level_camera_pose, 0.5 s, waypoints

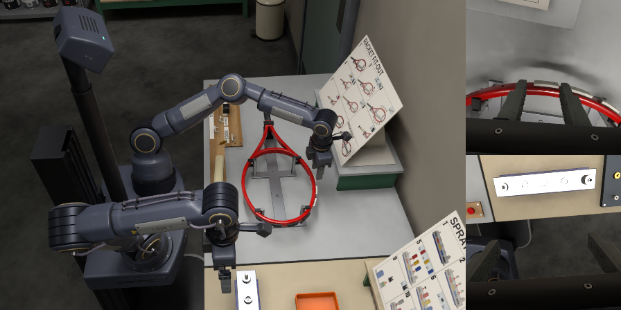R -43 886 512, 0 100 0, 5 0 -100, 110. L 260 1126 1008, 1 100 0, 14 0 -99, 41. Base. Camera 1231, -2 72 70, 100 3 0
R489721378500600500505500400110 L565781502501600500514500401041 B500500500

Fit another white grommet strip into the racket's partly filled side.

L546775524500600500570500429042
